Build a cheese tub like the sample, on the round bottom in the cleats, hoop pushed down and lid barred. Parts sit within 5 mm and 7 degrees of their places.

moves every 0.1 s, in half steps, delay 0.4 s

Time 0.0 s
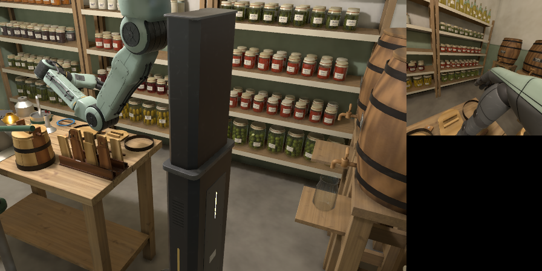C527 R371635614505585552594478527115t519487648i527625649m505626650r484626645e408623528

hold
R500494500
R500480500e500482500
R500464500e500464500
R500454500e500456500
R501452498e499458502
R500456500e499460502
R500462500e500462500
R500472500e503462499
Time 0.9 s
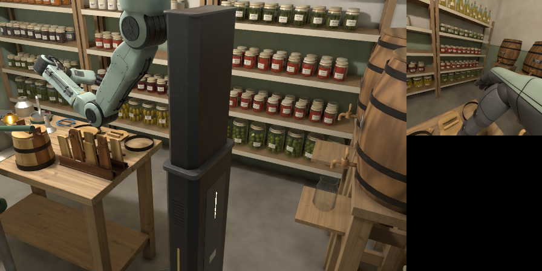C527 R371629615505585552594478527115t519487648i527625649m505626650r484626645e408619528

R500486500e503476497
R500498500
hold
hold
hold
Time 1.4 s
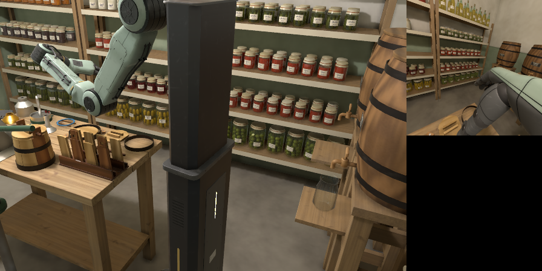C527 R371618615505585552594478527115t519487648i527625649m505626650r484626645e408608528

hold
B499500497
B498500491
B496500483
B494500477
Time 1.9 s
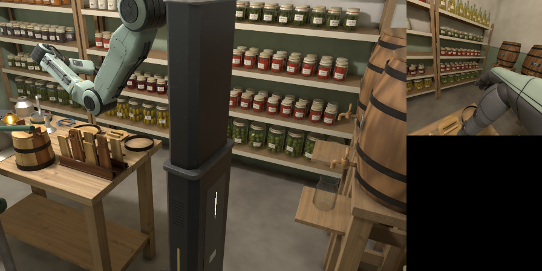C527 R371619615505585552594478527115t519487648i527625649m505626650r484626645e408607528

R504500502 B493500471
B492500465
B490500459
B489500454
R502498499 B488501450
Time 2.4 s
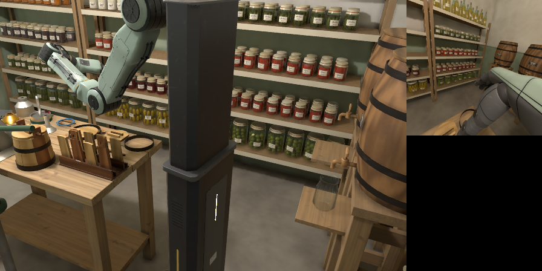C527 R380619619508585552595478522115t519487648i527625649m505626650r484626645e412607530

B487501446
R502500500 B486501443
B485501440
B484501436
B484501434
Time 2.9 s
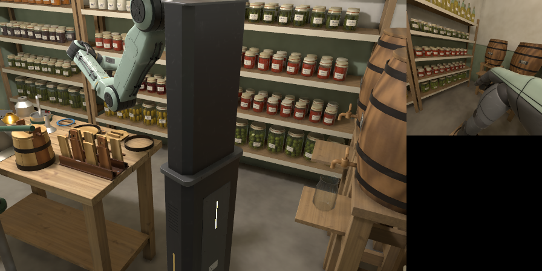C527 R410619630517585549597478505115t519487648i527625649m505626650r484626645e425607536

B483501433
B483501432
B484501432
B484501433
R500500500 B484501434
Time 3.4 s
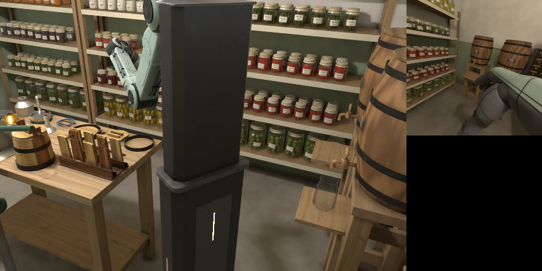C527 R454619637528585544596478482115t519487648i527625649m505626650r484626645e445607542

B484501436
B485501438
B485501442
B486501446
B488501450
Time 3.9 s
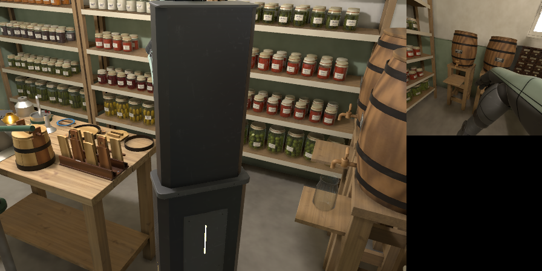C527 R501619631538585535588478458115t519487648i527625649m505626650r484626645e468607542

B489501454
R496500502 B490501459
B491501465
B493501471
B495500477
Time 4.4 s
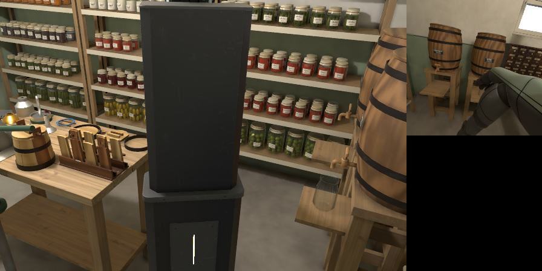C527 R538619618545585527577478440115t519487648i527625649m505626650r484626645e488607538

B496500483
R497500502 B497500489
hold
B505500495
B514500487
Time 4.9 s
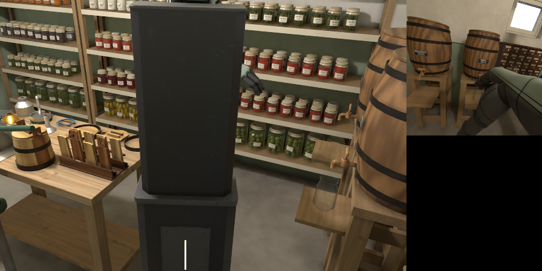C527 R556618607548585521570478432115t519487648i527625649m505626650r484626645e498607533

B523500477
R503506508 B531499467
R505504506 B539499459
B546498453
R503500500 B551498448
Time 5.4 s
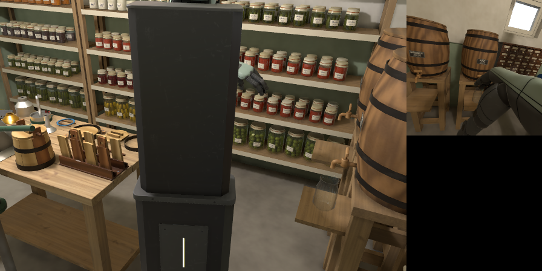C527 R561618608549585520567478429115t519487648i527625649m505626650r484626645e501607535

B555497445
B558497442
B560497441
B560497442
B558497442
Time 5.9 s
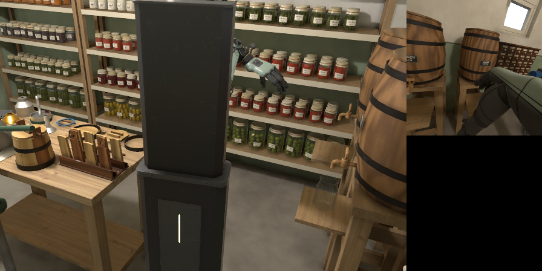C527 R590618618551585511554478419115t519487648i527625649m505626650r484626645e516607555

B554497445
B550497450
B544498457
B538498465
B529499472
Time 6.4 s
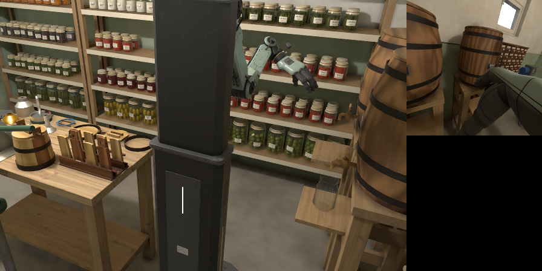C527 R629619625552585499535478409115t519487648i527625649m505626650r484626645e543607579

R496498498 B520499481
B511499490
R494496498 B504499498
B501499504
B502499509
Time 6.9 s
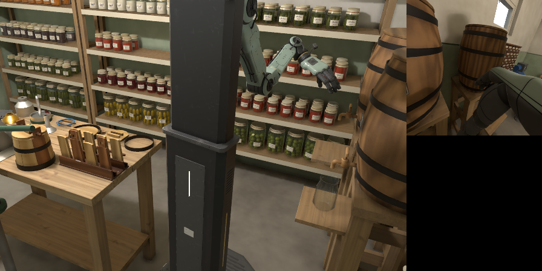C527 R655619625551586492521478405115t519487648i527625649m505626650r484626645e565607593

B503499514
B504499519
B506499524
B507499529
R497498501 B508500533
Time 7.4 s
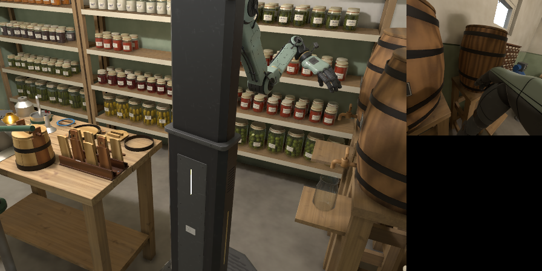C527 R655618627552585492522478405115t519487648i527625649m505626650r484626645e567607595

B509500537
R499500502 B511500541
B511500544
B512500549
B513500552
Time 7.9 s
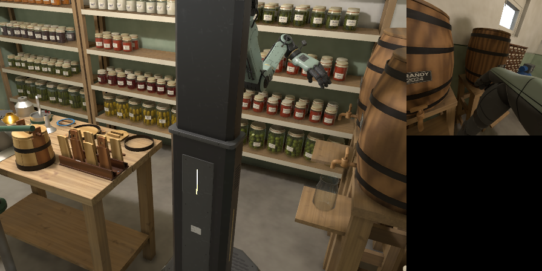C527 R646618644552585498532478408115t519487648i527625649m505626650r484626645e562607602

B514500556
R499500502 B515500560
B516500563
B516500566
B516501568
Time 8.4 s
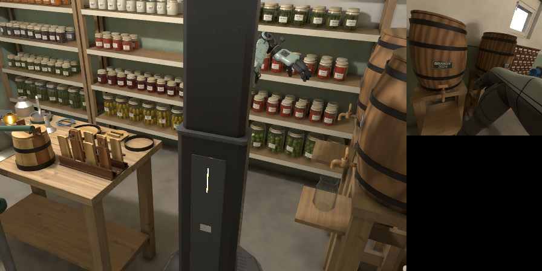C527 R628618671552585507547478415115t519487648i527625649m505626650r484626645e552607614

B517501570
B518501571
B518501573
R498500501 B518501574
B518501574
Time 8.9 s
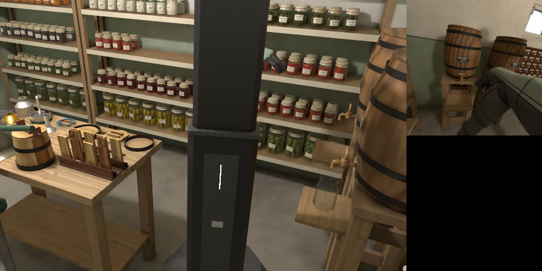C527 R596619700549585519566478428115t519487648i527625649m505626650r484626645e536607627

B518501574
B518501574
B518501574
B518501573
B518501572
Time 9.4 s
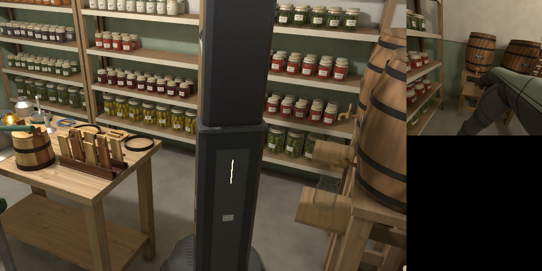C527 R552619723542585531583478448115t519487648i527625649m505626650r484626645e514607637

B518501570
B517501568
B516501566
B515501563
R502500498 B515501560
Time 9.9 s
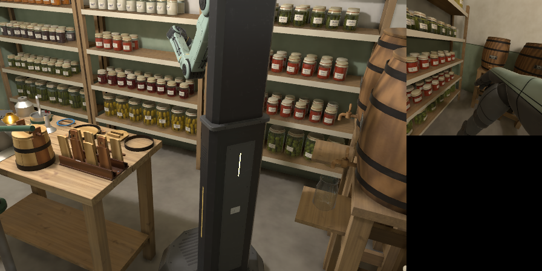C527 R505619734533585541593478472115t519487648i527625649m505626650r484626645e491607641

B515501556
B514501553
B512501549
B511501545
R502498498 B510501541
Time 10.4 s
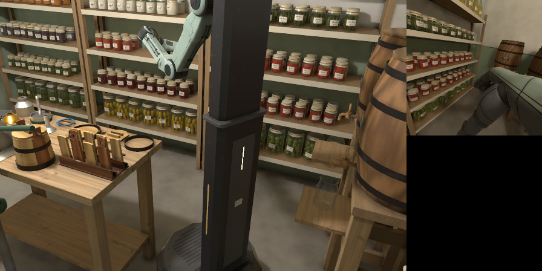C527 R462619732522585547597478494115t519487648i527625649m505626650r484626645e470607639

B510501537
R502500500 B509501532
B507501526
B506501522
B505501518
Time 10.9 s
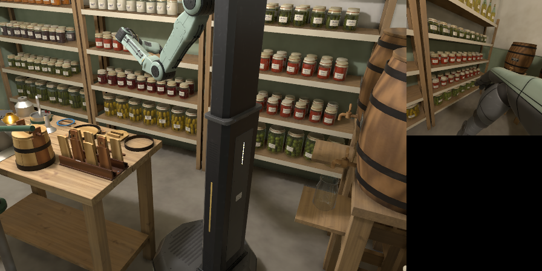C527 R430618725514585550597478511115t519487648i527625649m505626650r484626645e454607634

R504498501 B503501513
B502501508
B501501504
hold
hold
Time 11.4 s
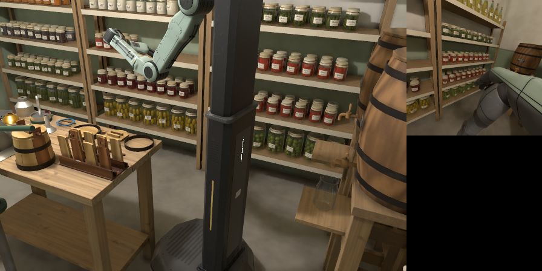C527 R415619719509585551595478520115t519487648i527625649m505626650r484626645e446607630

B500500500
E511499
E535498
E569496
E601494
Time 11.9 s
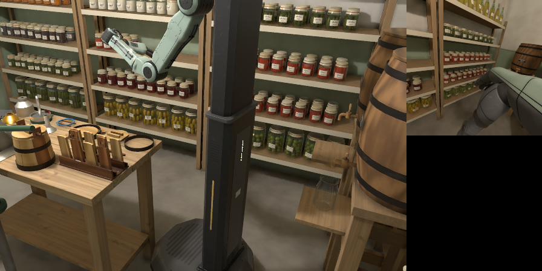C527 R413618718508585551595478521115t519487648i527625649m505626650r484626645e445607629

E625493
E636493
E633493
E616493
E587495
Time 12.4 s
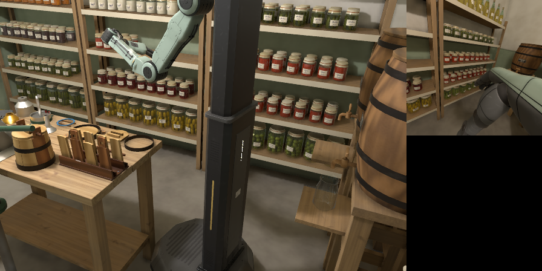C527 R413618718508585551595478521115t519487648i527625649m505626650r484626645e445607629

E551497
hold
hold
hold
hold
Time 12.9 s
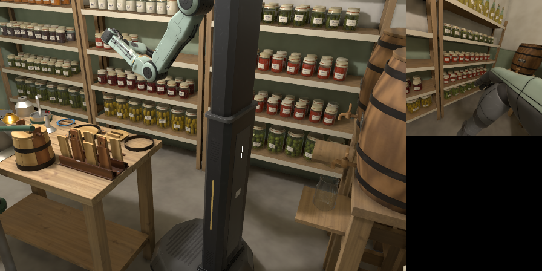C527 R413618718508585551595478521115t519487648i527625649m505626650r484626645e445607629

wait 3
Ri501500500r500497500
Ri502500500m501500500r500471500
Ri503500500m502500500r501436480
Rm503500500r502432450
Rr503457443
Rr502486460
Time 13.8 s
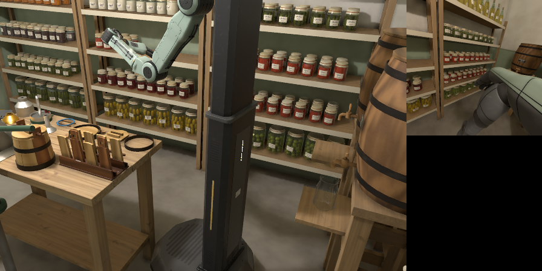C527 R413618718508585551595478521115t519487648i527625649m505626650r484625645e445607629

hold
Rr500499493
R499502496t500502501i500496501m500498500r500501495
R495508485500494500500t500505501i500492501m500494500
R489518470500488502500t500508501i500490500m500491500
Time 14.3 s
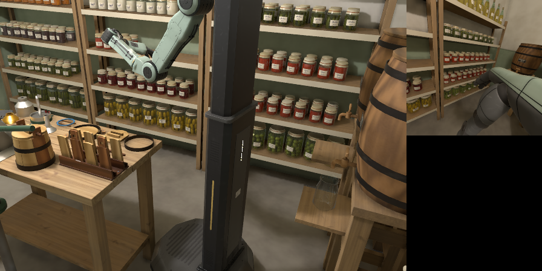C527 R413618718508585551595478521115t519487647i530625649m508626650r486548588e445607629

R482530445499480504500t500511501i500490500m500490500
R475540423499472504500t500510501i500490500m500490500
R473544414499470506500i500490500m500490500
R473544410497470507500t500504499i500489500m500489500
R473540410497472505500t500503498i500489500m500489500
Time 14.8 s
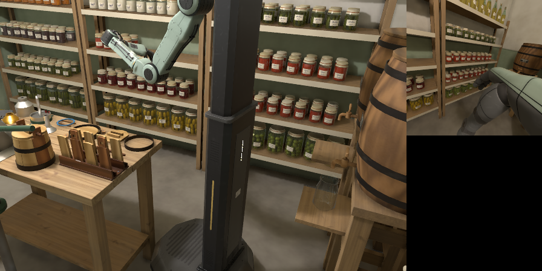C527 R412621715505585552594479526108t520491648i530616650m508620650r487549580e446610626

R471538410497472503500t500506499i500489500m500489500
R469536411495474503500t500508499i500489500m500489500
R470534408495476503500t500510500i500489500m500489500
R470532408495478503500t500510500i500489500m500489500
R470530408493478504500t500511500i500490500m500489500
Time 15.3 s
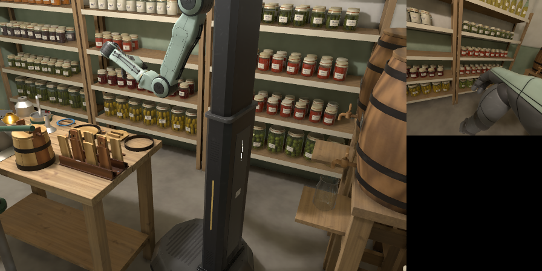C527 R404632691487586549585484551079t520503649i530600650m508603650r487549580e459620609

R471528410492478502500t500511500i500495500m500489500
R471526410494480501500t500511500i500496500m500495500
R470526408494480501500t500511500m500497500
R468526409492480502500t499500500
R468526407492480502500t500507498i500495498m500494498r500500499
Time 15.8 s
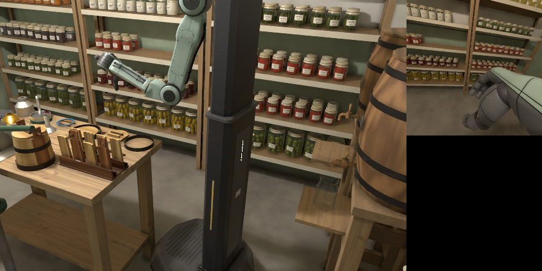C527 R395641666474587541571488569047t520518649i530582650m508585650r487549580e469624598

R470526406494480499500t500502500i501500500m500499500r500499500
R470524406494482499500t500505500
R468524407492482502500i500502501r500500501
R468524407492480502500t500507499i499497499m500497499r500500499
R468524407494480499500t500501500i499500500m500501500r500501500
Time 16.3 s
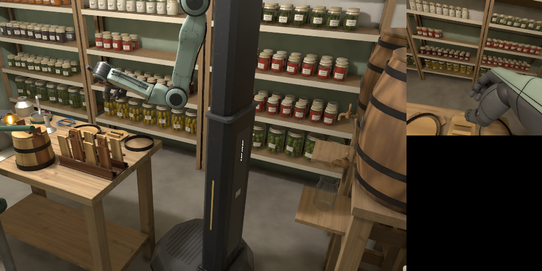C527 R386648640466589531557493582030t519528648i530577650m508578650r487549579e474625593

R467522405494482499500i500501500m500501500
R467522405494482499500r500500501
R468520407494482499500
R471518414494484499500
R478512435494488501500
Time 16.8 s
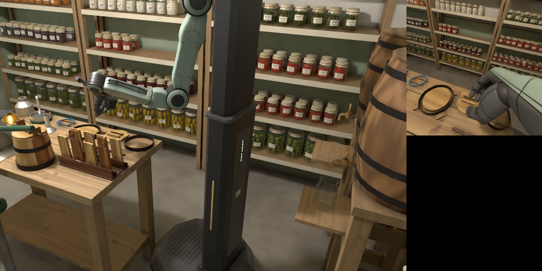C527 R378655613461590521541497591021t520536648i530576649m508576649r487548579e473625588

R487508460496492501500
R494504483
hold
hold
R498502502
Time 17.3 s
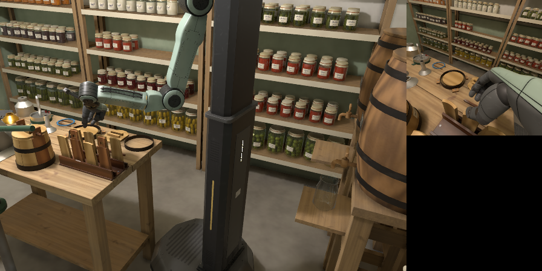C527 R370660589459591511527501596025t519534648i531578650m508578650r487548580e468624583

R500510500
R502522500
R502534502498498502500
R500540502t500502500i500499500m500499500
R502534502500500500500t500505500i500495500m500495500
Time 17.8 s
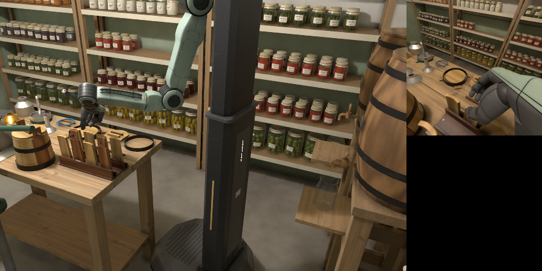C527 R369661587459591510526501597025t519534648i531578650m508578650r487548580e467623582

R502526500
Rt500504500i500495500m500495500
Rt500504500i500495500m500495500
R500500500i500495500m500495500
Rt500504500i500495500m500495500
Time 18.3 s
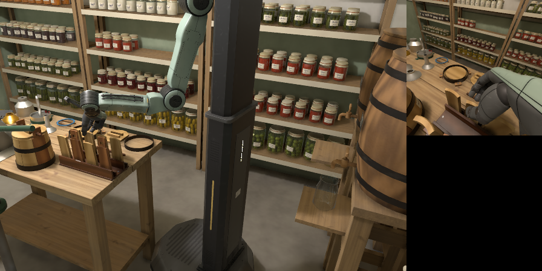C527 R369670587458590509525502597022t520536649i531577650m508576650r487548580e469624583

Rt500504500i500495500m500495500
Rt500499500i500495500m500499500
Rt500502499i500499499m500499499
Rt501510497i499497498m500496498r500500498
Rt501517495i499495498m499493497r500500496
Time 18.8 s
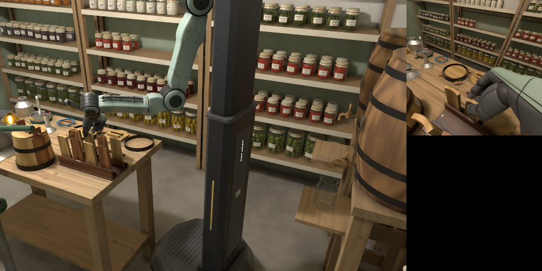C527 R369671587458590509525502597008t520542649i531568650m508568650r487548580e469624583

Rt502518494i498492497m499492496
Rr500500496
Ri498491497m500491496r500500497
R500494500r500500497
R500486500r500501497
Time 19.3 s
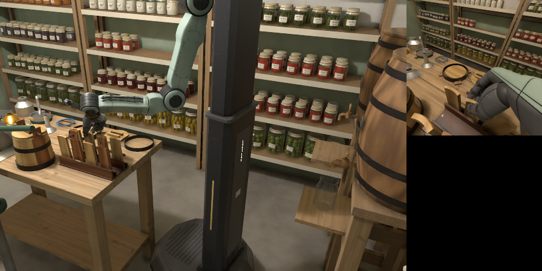C527 R369671587458591509525502597004t520543648i531567650m508567650r487548578e469624583

R500470500
R500452502t502517494r500501497
R507448515
R513454534502500498500r500501497
R510472557501500496500
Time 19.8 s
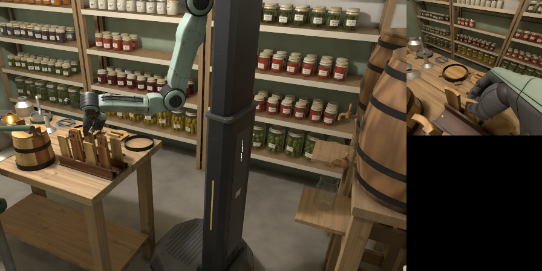C527 R369670587459591509525502597004t520544648i531566650m509567650r487549573e469624583

R502490575501502496500
R483502581r500501499
R459508578502502502500
R447508577
R443508578502502502500
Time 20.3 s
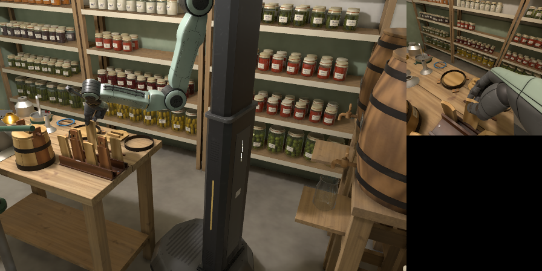C527 R371659594460591509525501597003t520544648i531566650m509567650r487550569e470624585

R448506581502504502500
R452504584504502501500
R457502587504502501500
R462500588504502501500
R464500590506502501500
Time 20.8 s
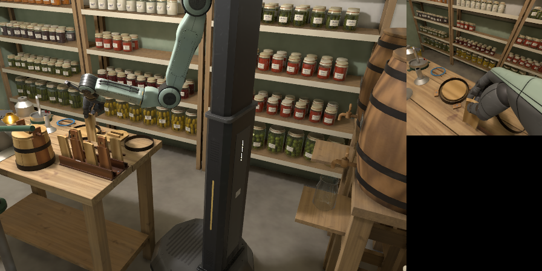C527 R361660616461591510527500596003t520544648i531566650m509567650r487551568e464623589

R464500591506502501500
R464502591504502501500
R466506589504502501500
R472508571
R481508547
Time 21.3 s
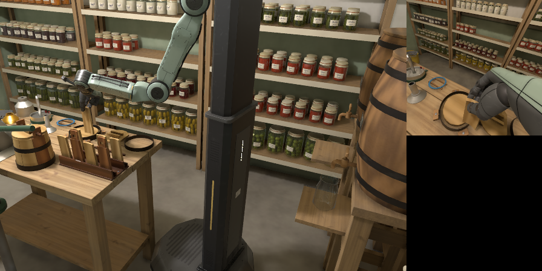C527 R350661640461591514529497596003t520544648i531566650m509567650r487551568e453619595

R490504522
R497500507
R500498500502502500500
hold
hold
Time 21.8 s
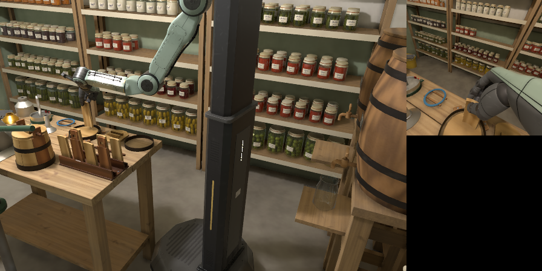C527 R342663661461591517530495595003t520544648i531566650m509567650r487551568e443614603

R502506508
R506510519502500500500
R509514525504500499500
R512516526504502499500
R509512523504502499500
